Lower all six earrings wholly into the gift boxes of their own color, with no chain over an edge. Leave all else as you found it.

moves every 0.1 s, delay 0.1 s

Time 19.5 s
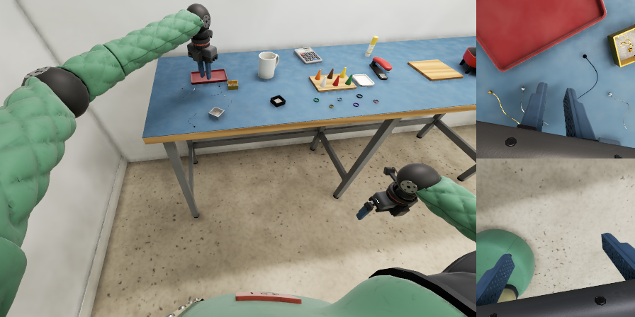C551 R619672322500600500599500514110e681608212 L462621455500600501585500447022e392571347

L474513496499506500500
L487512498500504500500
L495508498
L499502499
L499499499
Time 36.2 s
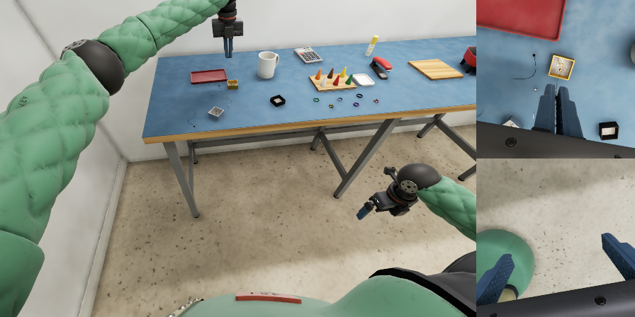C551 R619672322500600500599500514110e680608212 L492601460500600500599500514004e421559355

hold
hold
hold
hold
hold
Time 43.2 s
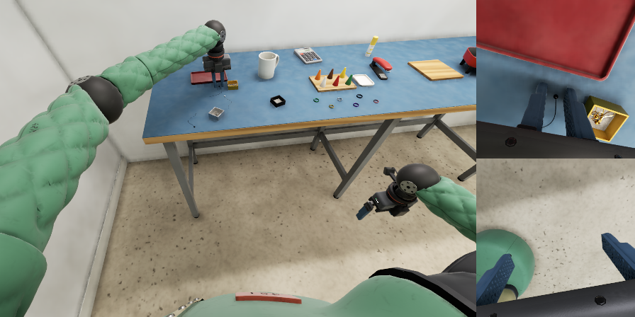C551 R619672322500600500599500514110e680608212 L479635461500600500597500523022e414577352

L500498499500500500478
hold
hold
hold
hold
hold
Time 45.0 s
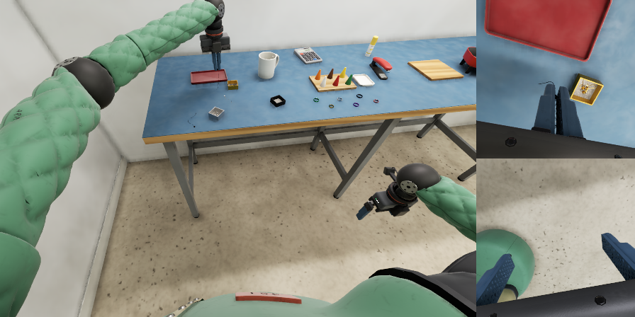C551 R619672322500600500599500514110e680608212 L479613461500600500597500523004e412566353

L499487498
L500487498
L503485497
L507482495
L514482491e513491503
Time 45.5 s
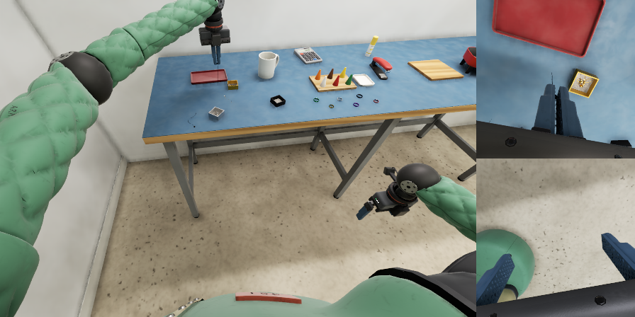C551 R619672322500600500599500514110e680608212 L480606461500600500597500523004e413563353

L521484488e515493503
L530489484e519497504
L536495481e522503504
L541498479e523504503
L544499477e526504504
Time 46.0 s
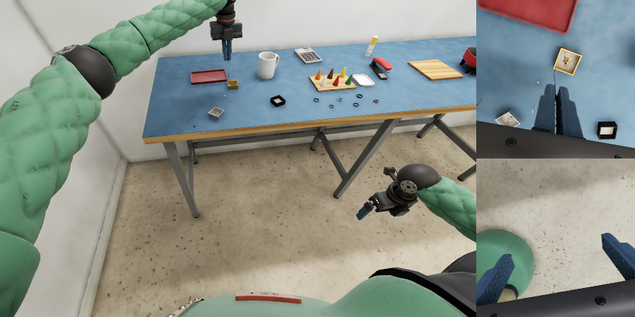C551 R619672322500600500599500514110e680608212 L493601455500600500597500523004e416561354

L545499476e528504504
L545498477e529504503
L545498477e531504503
L543498478e530502502
L542498478
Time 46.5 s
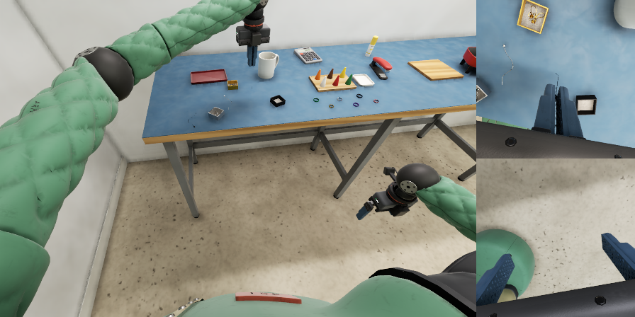C551 R619672322500600500599500514110e680608212 L517601443500600500597500523004e426562355

L539498479
L533498482
L525498486
L516498491
L509498494
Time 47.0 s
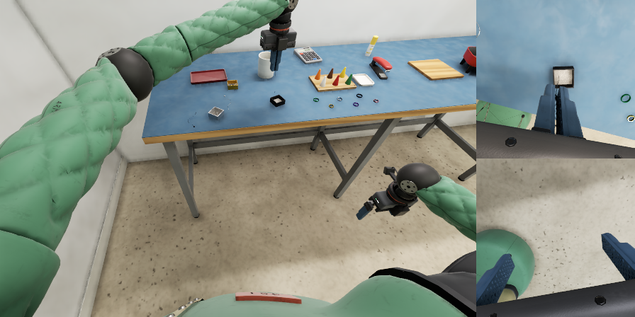C551 R618672322500600500599500514110e680608212 L537601433500600500597500523004e437563356

L504498496
hold
hold
hold
hold
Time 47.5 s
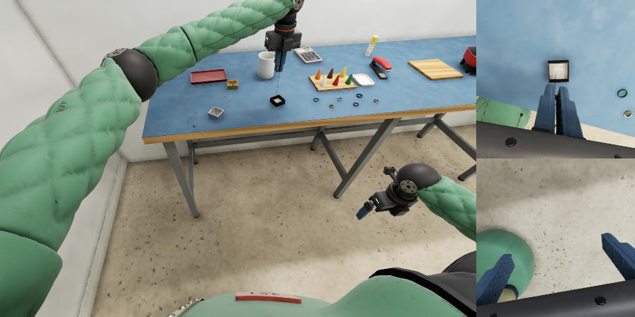C551 R618672322500600500599500514110e680608212 L539601433500600500597500523004e438563356

hold
hold
hold
hold
hold
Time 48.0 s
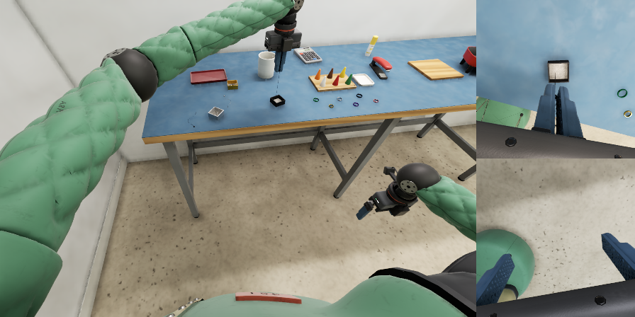C551 R618672322500600500599500514110e680608212 L539601433500600500597500523004e438563356

hold
hold
hold
hold
L499506499
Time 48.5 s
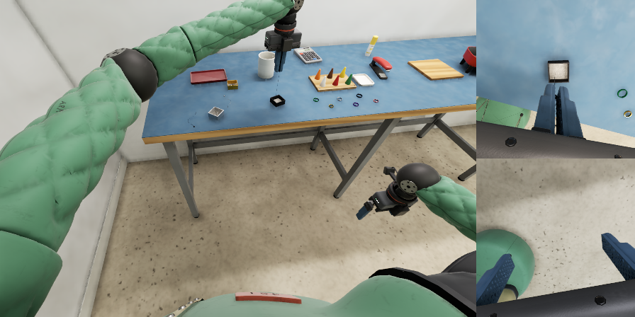C551 R618672322500600500599500514110e680608212 L539601433500600500597500523004e438563356

L498514499
L499517499
L500513499
L505508497e513501500
L510504495e517500500
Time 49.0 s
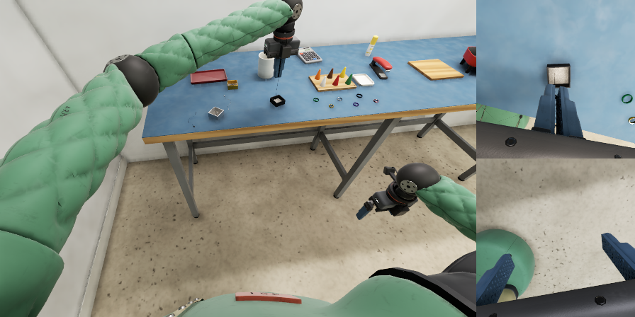C551 R618672322500600500599500514110e680608212 L539608433500600500597500523004e439567356

L514501494
L514504494
L510504496
L506506497
L501508498
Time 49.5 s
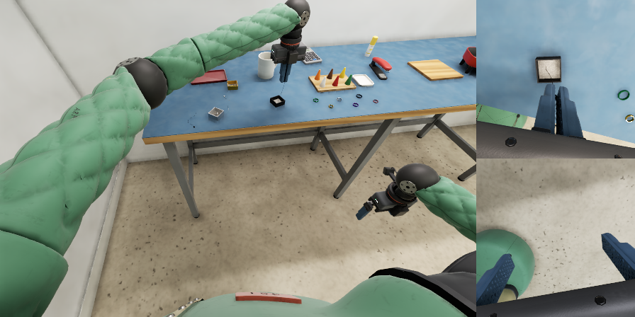C551 R618672322500600500599500514110e680608212 L545611431500600500597500523004e443568356

L499512498
L496514499
L495517500
L493518500
L492519499
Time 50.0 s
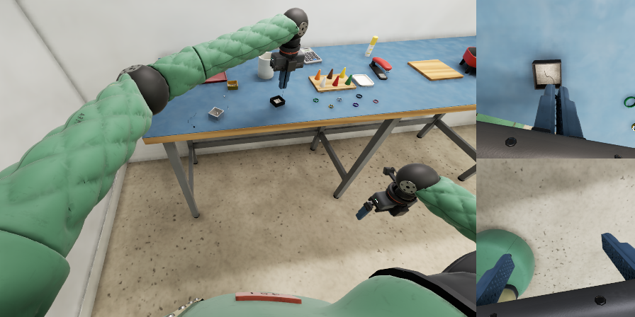C551 R618672322500600500599500514110e680608212 L545618431500600500597500523004e443573355

L493518499e502509498
L494517498e504507499
L496512498
L497508499
L498504499
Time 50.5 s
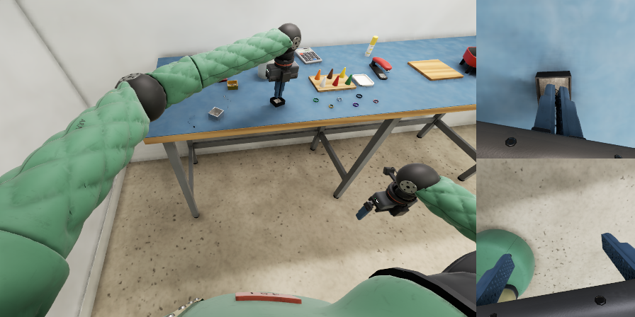C551 R618672322500600500599500514110e680608212 L542629431500600500597500523004e440578354

hold
hold
hold
hold
hold
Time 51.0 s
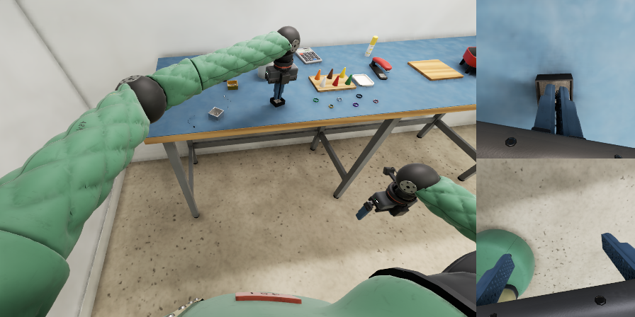C551 R618672322500600500599500514110e680608212 L542630431500600500597500523004e440578354

L499498499500500500510
L499498499500500500508
hold
hold
hold
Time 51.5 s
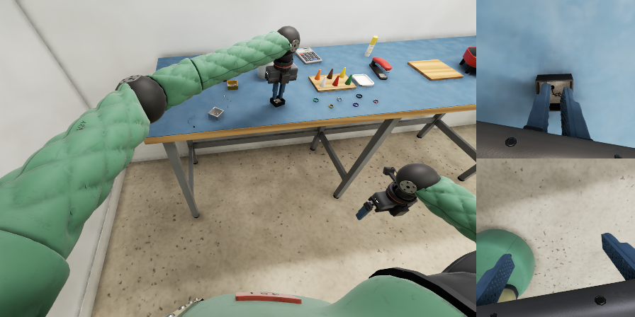C551 R618672322500600500599500514110e680608212 L542630431500600500597500523014e440578354

L499495499
L498489499500499500510
L491482500501497500500
L481477502501495500500
L467480506500494500500
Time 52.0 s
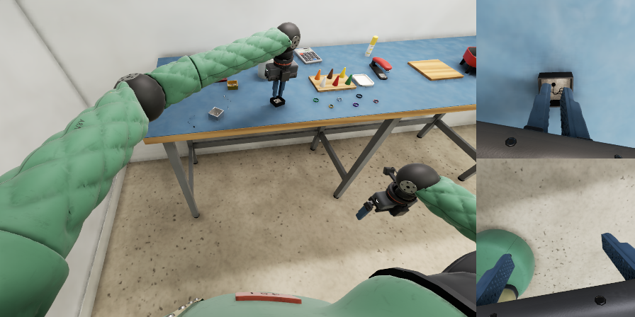C551 R618672322500600500599500514110e680608212 L540626431500600500597500525023e439576354

L455487508499493500500
L449495509500492500500e470500498
L449498509500492499500e469500497
L449498509500491500500e471500496
L449499509500491500500e473503495
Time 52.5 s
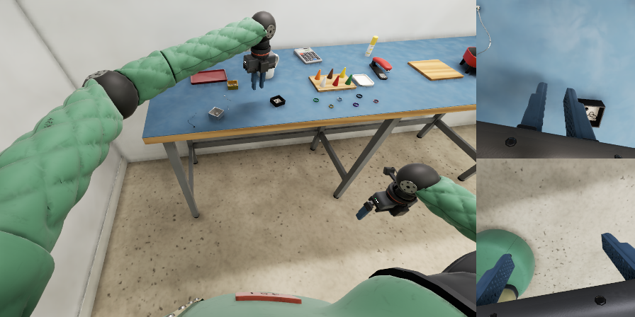C551 R618672322500600500599500514110e680608212 L518621436500600501593499537022e421575353

L449499509500492500500e475504495
L449500509500493500500e475502494
L453504508500493500500e479502495
L461509507500494500500
L474513504500495500500
